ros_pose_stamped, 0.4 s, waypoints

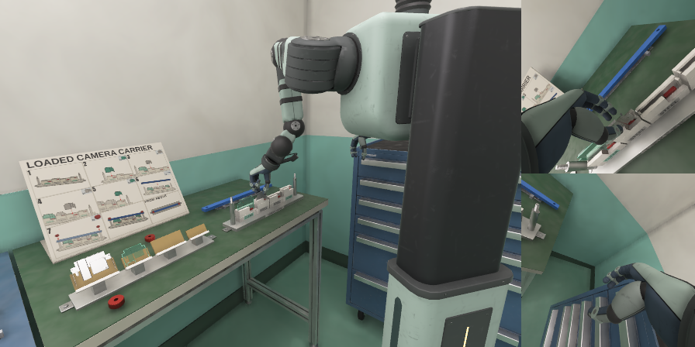R 447 -153 181, 0 0 -100, 100 0 0, 46, tips 13 10 105, 20 69 105, 5 68 105, -8 34 56. L 413 258 90, 3 2 -100, -78 -62 -4, 18, tips 12 -24 104, 20 -55 105, 5 -55 105, -8 -34 55. Base. Camera -467 443 391, 95 -20 -25, -22 -98 -4
right_pose: {position: {x: 0.4469, y: -0.1533, z: 0.1813}, orientation: {x: -0.707, y: -0.707, z: 0.001, w: 0.001}}
right_gripper: {position: 0.0457}
right_thumb: {thumb_x: 0.0127, thumb_y: 0.0101, thumb_z: 0.1046}
right_index: {index_x: 0.0197, index_y: 0.0685, index_z: 0.1053}
right_middle: {middle_x: 0.0051, middle_y: 0.0683, middle_z: 0.1053}
right_ring: {ring_x: -0.0083, ring_y: 0.0338, ring_z: 0.0560}
left_pose: {position: {x: 0.4131, y: 0.2577, z: 0.0896}, orientation: {x: -0.901, y: 0.433, z: -0.011, w: 0.015}}
left_gripper: {position: 0.0177}
left_thumb: {thumb_x: 0.0123, thumb_y: -0.0244, thumb_z: 0.1043}
left_index: {index_x: 0.0200, index_y: -0.0550, index_z: 0.1055}
left_middle: {middle_x: 0.0050, middle_y: -0.0546, middle_z: 0.1051}
left_ring: {ring_x: -0.0083, ring_y: -0.0338, ring_z: 0.0549}
base: {forward: 0.0000, left: 0.0000, turn_left: 0.000}

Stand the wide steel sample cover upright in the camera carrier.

right_pose: {position: {x: 0.4473, y: -0.1534, z: 0.1811}, orientation: {x: -0.707, y: -0.707, z: 0.001, w: 0.000}}
right_thumb: {thumb_x: 0.0128, thumb_y: 0.0096, thumb_z: 0.1046}
right_index: {index_x: 0.0197, index_y: 0.0683, index_z: 0.1050}
right_ring: {ring_x: -0.0083, ring_y: 0.0336, ring_z: 0.0555}
left_pose: {position: {x: 0.3903, y: 0.2935, z: 0.1196}, orientation: {x: -0.901, y: 0.433, z: -0.011, w: 0.015}}
left_gripper: {position: 0.0178}
left_thumb: {thumb_x: 0.0123, thumb_y: -0.0243, thumb_z: 0.1044}
left_index: {index_x: 0.0200, index_y: -0.0551, index_z: 0.1055}
left_ring: {ring_x: -0.0083, ring_y: -0.0338, ring_z: 0.0550}
base: {forward: 0.0004, left: -0.0002, turn_left: 0.000}
